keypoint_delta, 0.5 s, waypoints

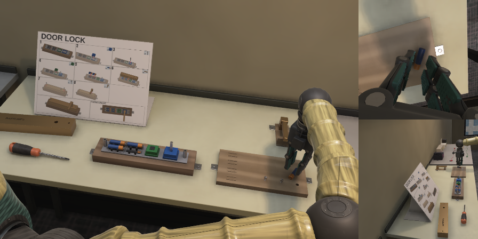R 403 843 875, 1 100 -1, 77 -1 -64, 25. Base. Camera 910, 3 62 79, 100 -5 0

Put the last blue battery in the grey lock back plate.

R491531511520503482520492483
